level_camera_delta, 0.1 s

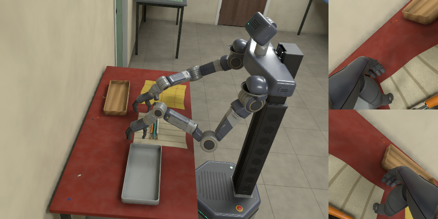R -49 1106 1448, 0 100 0, -100 0 7, 57, tips 15 11 124, 21 82 125, 4 83 125, -12 83 122, -27 85 109. L -63 1105 1216, 0 100 0, 100 0 -6, 56, tips 15 -11 124, 21 -83 125, 4 -83 125, -13 -83 122, -27 -85 109. Base. Camera 1135, 5 60 80, 100 -8 0

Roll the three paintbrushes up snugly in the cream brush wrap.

R500500500500500500499t500500500i500500500m500500500r500500500l500500500 L500501500500500500501t500500500i500500500m500501500r500500500 B500500500
